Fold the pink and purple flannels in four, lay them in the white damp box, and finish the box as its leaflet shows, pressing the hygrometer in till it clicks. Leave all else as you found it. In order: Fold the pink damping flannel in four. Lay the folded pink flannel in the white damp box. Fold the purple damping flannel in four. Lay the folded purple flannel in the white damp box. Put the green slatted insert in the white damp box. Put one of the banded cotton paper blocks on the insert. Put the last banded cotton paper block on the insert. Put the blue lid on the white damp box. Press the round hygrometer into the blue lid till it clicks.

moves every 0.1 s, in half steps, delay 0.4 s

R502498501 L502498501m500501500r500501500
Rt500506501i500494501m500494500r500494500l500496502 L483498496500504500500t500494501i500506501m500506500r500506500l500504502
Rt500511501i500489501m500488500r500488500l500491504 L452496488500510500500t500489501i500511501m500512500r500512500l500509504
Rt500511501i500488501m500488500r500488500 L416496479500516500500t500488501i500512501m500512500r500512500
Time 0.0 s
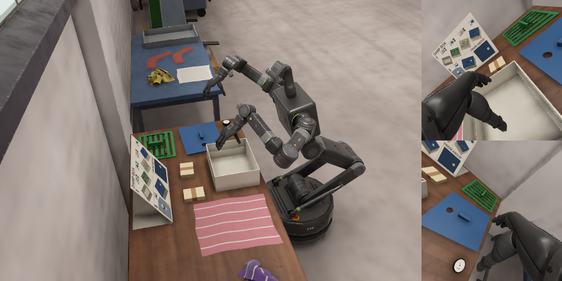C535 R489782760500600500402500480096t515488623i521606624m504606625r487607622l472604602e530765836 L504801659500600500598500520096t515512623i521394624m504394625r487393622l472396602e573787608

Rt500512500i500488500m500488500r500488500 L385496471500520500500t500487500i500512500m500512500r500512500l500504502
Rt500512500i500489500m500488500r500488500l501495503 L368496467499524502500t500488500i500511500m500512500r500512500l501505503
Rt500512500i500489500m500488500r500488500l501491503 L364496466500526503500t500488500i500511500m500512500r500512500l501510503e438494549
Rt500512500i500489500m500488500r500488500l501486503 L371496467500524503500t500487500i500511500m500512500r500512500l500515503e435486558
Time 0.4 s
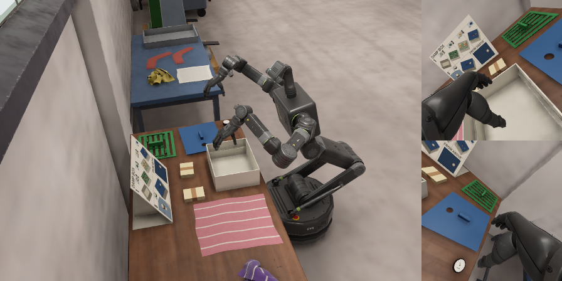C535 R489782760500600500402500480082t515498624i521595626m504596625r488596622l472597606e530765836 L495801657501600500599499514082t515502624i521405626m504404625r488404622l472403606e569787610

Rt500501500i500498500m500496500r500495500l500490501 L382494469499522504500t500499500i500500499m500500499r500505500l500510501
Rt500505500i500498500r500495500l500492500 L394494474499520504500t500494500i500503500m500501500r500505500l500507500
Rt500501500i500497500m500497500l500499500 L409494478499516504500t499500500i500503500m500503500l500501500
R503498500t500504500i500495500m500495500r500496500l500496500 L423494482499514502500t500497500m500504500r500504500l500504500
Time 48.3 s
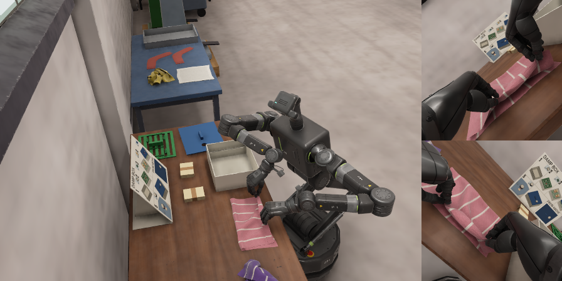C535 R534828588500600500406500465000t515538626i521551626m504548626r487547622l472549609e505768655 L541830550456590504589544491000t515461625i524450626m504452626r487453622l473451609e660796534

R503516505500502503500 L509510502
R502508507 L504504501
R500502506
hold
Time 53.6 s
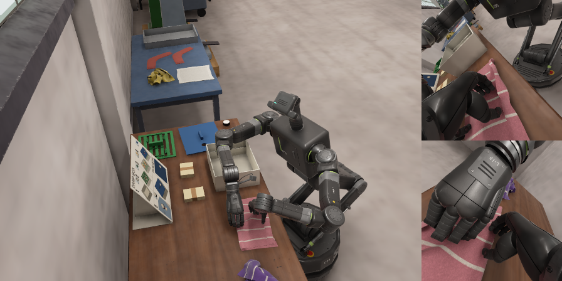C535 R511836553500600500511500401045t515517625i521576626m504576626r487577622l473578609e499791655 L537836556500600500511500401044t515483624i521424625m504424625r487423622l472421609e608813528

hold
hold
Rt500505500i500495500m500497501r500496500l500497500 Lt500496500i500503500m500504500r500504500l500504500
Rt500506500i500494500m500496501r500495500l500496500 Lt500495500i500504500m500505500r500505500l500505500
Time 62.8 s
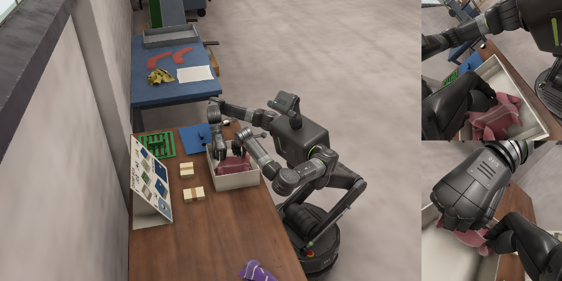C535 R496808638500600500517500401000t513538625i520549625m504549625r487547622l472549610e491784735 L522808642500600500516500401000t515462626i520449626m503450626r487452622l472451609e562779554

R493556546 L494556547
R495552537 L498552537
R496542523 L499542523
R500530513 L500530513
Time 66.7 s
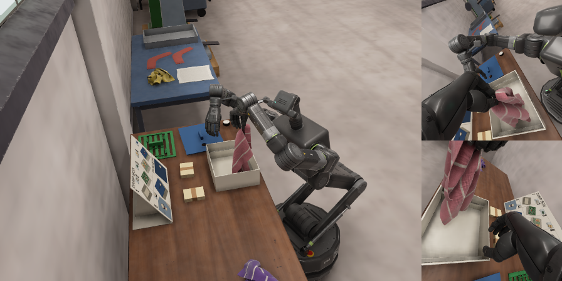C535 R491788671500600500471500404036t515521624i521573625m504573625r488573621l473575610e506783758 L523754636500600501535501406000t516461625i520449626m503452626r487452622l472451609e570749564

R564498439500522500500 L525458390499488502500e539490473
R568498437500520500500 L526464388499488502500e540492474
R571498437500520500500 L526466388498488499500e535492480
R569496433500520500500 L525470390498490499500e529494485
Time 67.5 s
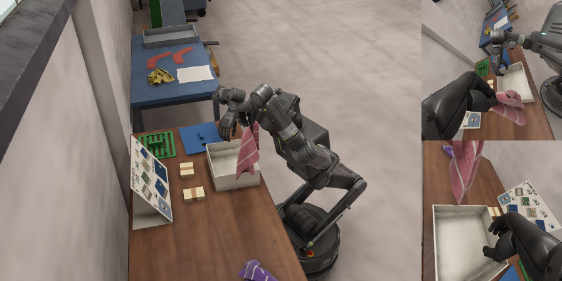C535 R511788653499600500441500420036t515521624i521573625m504573625r488573621l473575610e498767739 L530731597500600501553500415000t516461625i520449626m503452626r487452622l472451609e584743558

R552500410500510500500 L529512404e557480491
R545498418497508500500 L526510417e550474503
R537498434498506499500 L520508436498500499500e538472514
R527498452498504499500 L516506450e524474521
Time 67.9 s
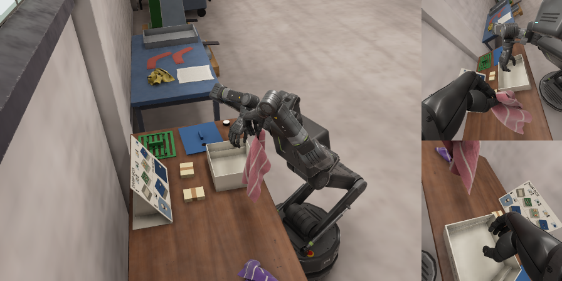C535 R522787638500600500433500426036t515521624i521573625m504573625r488573621l473575610e496756721 L535729577500600500555500417000t516461625i520449626m503452626r487452622l472451609e591742554

R515498473 L509504471500498500500e513482516
R506498490 L505500488e505492510
R502496501499500502500 L500498500
R502498504
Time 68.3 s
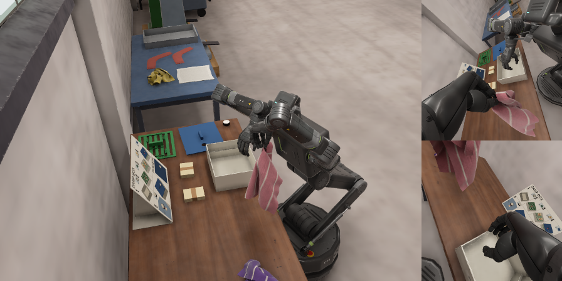C535 R532788621500600500429500430036t515521624i521573625m504573625r488573621l473575610e500747701 L540732559500600501555501417000t516461625i520449626m503452626r487452622l472451609e601738554

R502498504
hold
hold
hold
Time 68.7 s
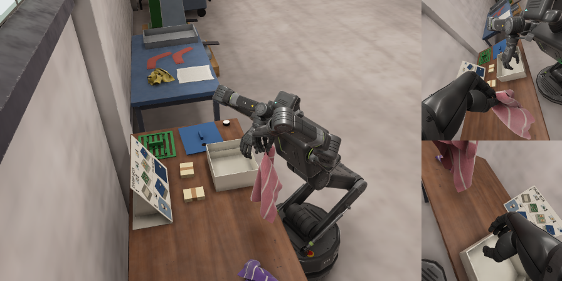C535 R533788617500600500428500431036t515521624i521573625m504573625r488573621l473575610e502746696 L541733555500600501556501417000t516461625i520449626m503452626r487452622l472451609e603735556

hold
R499498507 L499498507
hold
hold
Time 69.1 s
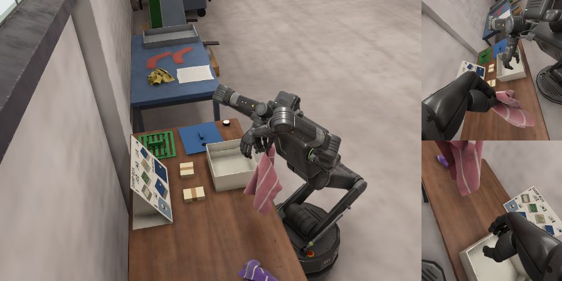C535 R534788617500600500428500431036t515521624i521573625m504573625r488573621l473575610e502746696 L541733555500600501556501417000t516461625i520449626m503452626r487452622l472451609e603735556

hold
hold
hold
hold
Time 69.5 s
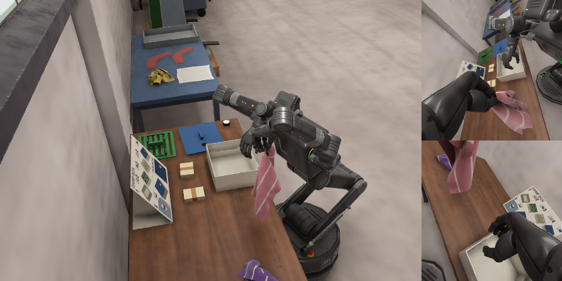C535 R533788618500600500428500431036t515521624i521573625m504573625r488573621l473575610e501746697 L541733555500600501556501417000t516461625i520449626m503452626r487452622l472451609e603735556

hold
hold
hold
hold
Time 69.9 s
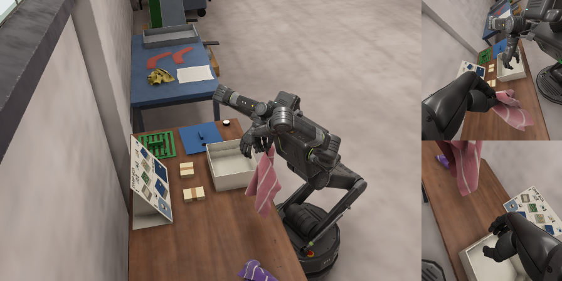C535 R533788618500600500428500431036t515521624i521573625m504573625r488573621l473575610e501746697 L541733555500600501556501417000t516461625i520449626m503452626r487452622l472451609e603735556

hold
hold
hold
hold
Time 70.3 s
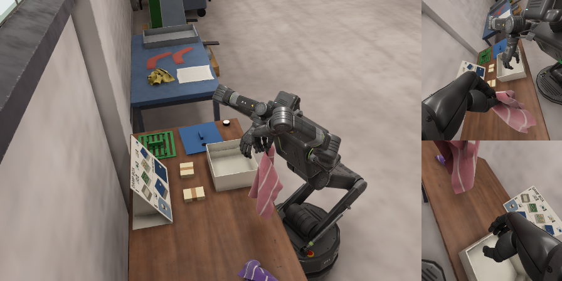C535 R533788618500600500428500431036t515521624i521573625m504573625r488573621l473575610e501746697 L541733555500600501556501417000t516461625i520449626m503452626r487452622l472451609e603735556

hold
hold
hold
hold
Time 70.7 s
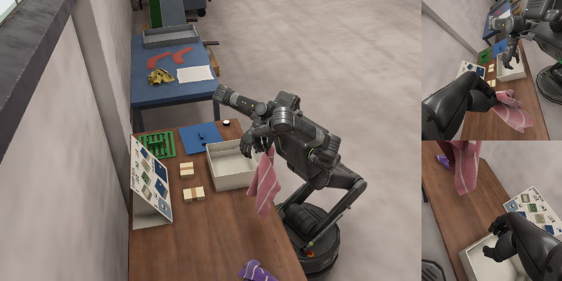C535 R533788618500600500428500431036t515521624i521573625m504573625r488573621l473575610e501746697 L541733555500600501556501417000t516461625i520449626m503452626r487452622l472451609e603735556

hold
hold
hold
hold
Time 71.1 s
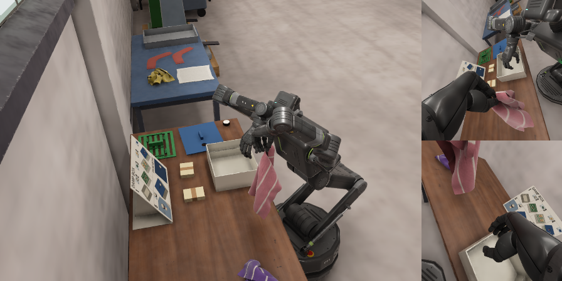C535 R533788618500600500428500431036t515521624i521573625m504573625r488573621l473575610e501746697 L541733555500600501556501417000t516461625i520449626m503452626r487452622l472451609e603735556

hold
hold
hold
hold
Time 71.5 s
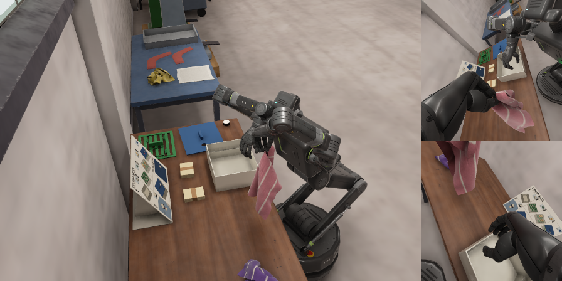C535 R533788618500600500428500431036t515521624i521573625m504573625r488573621l473575610e501746697 L541733555500600501556501417000t516461625i520449626m503452626r487452622l472451609e603735556

hold
hold
hold
hold
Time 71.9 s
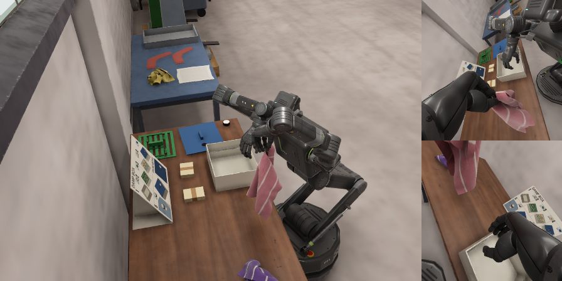C535 R533788618500600500428500431036t515521624i521573625m504573625r488573621l473575610e501746697 L541733555500600501556501417000t516461625i520449626m503452626r487452622l472451609e603735556

hold
hold
hold
hold
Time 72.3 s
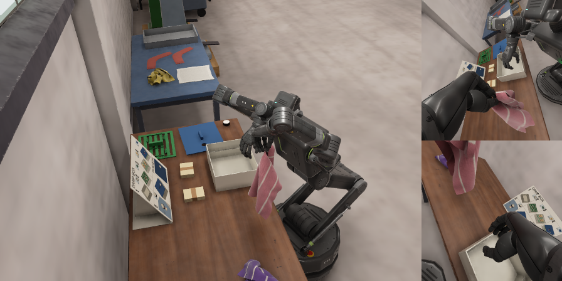C535 R533788618500600500428500431036t515521624i521573625m504573625r488573621l473575610e501746697 L541733555500600501556501417000t516461625i520449626m503452626r487452622l472451609e603735556

hold
hold
R502498501 L502502504
R501498498 L509522505
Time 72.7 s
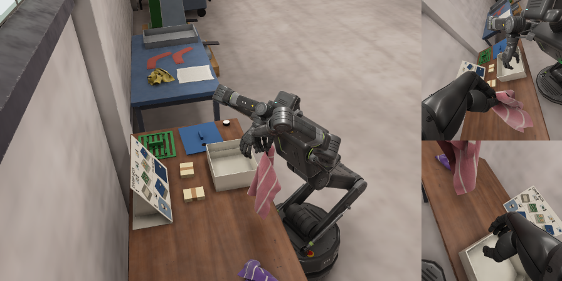C535 R533788618500600500428500431036t515521624i521573625m504573625r488573621l473575610e501746697 L541733555500600501556501417000t516461625i520449626m503452626r487452622l472451609e603735556

R504500495 L518548507498502499500e548534449
R505500491 L525574508e556558427
R506502487 L522586505e548574425
R506506484 L506590502499500502500e529574438
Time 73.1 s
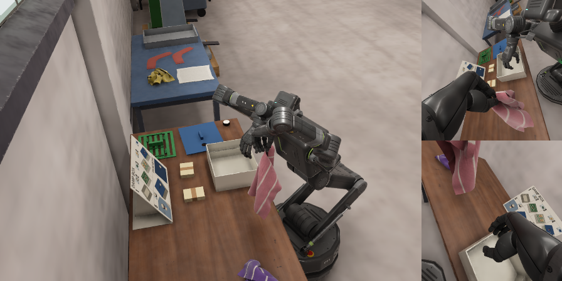C535 R533788618500600500428500431036t515521624i521573625m504573625r488573621l473575610e501746696 L541734556500600501556501417000t516461625i520449626m503452626r487452622l472451609e605736554

R505508481 L484586500e506566453
R504510480 L464580499500498500500
R505512478498500499500 L451574496500496500500
R507516477498502499500 L444572492500492500500
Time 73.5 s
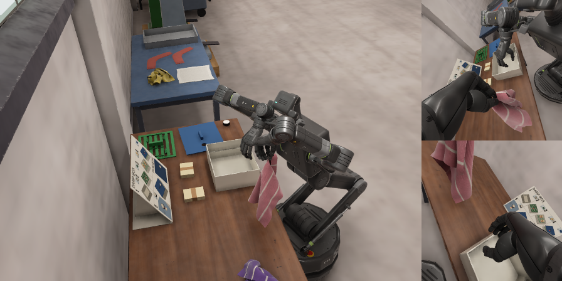C535 R534788615500600500428500431036t515521624i521573625m504573625r488573621l473575610e502746693 L545749556501600500555500417000t516461625i520449626m503452626r487452622l472451609e615749540

R506516474500504500500 L437570491500488500500
R508518472500504500500 L432570490500486500500
R506520474500504500500 L428568489499484502500e470516498
R505520475500504500500 L428566489500482503500e466512500
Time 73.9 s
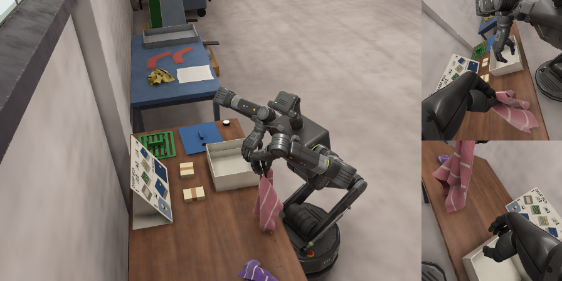C535 R535790611500600500428500431036t515521624i521573625m504573625r488573621l473575610e502746690 L538764555500600499556499417000t516461625i520449626m503452626r487452622l472451609e614756536

R507518477500504500500 L428566489499482502500
R507518477499504502500 L428570489500480500500
R505516478497504500500 L425574487500478500500
R505512481498504499500 L424576485499476502500
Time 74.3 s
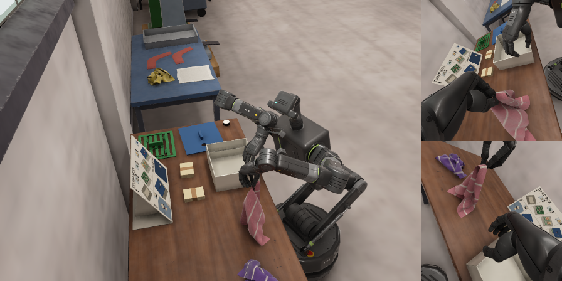C535 R536795604500600501426501433036t515521624i521573625m504573625r488573621l473575610e504747682 L523781552501600499565499424000t516461625i520449626m503452626r487452622l472451609e606761535

R504510485500504500500 L424576485499476502500e453520510
R504510485500504500500 L424576485499476502500
R504510485 L424576485500474503500
R504510485500504500500 L426574485500474503500
